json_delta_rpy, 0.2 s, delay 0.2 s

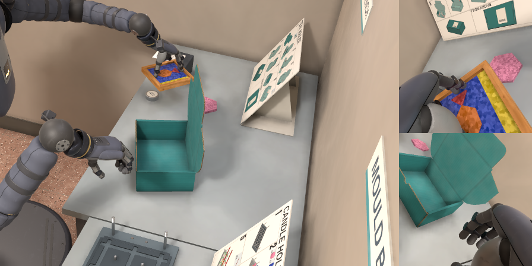R 398 -343 962, 16 8 -98, 88 44 17, 34, tips 15 22 124, 21 71 125, 4 71 126, -13 71 121, -27 74 109. L 618 228 892, 0 1 -100, -92 -38 0, 87, tips 14 -5 127, 24 -106 124, 6 -106 125, -10 -41 66, -22 -39 60. Base. Camera 359 -1283 1838, 21 76 -62, 98 -18 11

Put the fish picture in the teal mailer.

{"right": {"grip": 0.36}, "left": {"position": {"x": -14.7, "y": -24.0, "z": 0.2}, "rotation": {"roll": 0.2, "pitch": -0.1, "yaw": -8.1}, "grip": 1.00}}
